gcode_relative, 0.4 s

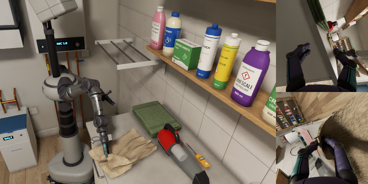R 123 -674 62, -8 -77 -64, 25 60 -76, 1, tips 0 -8 97, 8 4 97, -8 4 97. L 321 -176 23, 38 -92 -8, -43 -25 87, 45, tips 0 29 96, 8 -28 97, -8 -28 97. Camera -66 -1328 843, 40 76 -51, 90 -43 6

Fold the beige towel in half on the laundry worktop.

T1 G91 G1 X-0.9 Y20.6 Z-18.5 A11.5 B-3.2 C2.0 S0.0
T2 G91 G1 X0.0 Y0.0 Z0.0 A0.0 B0.0 C0.0 S45.6
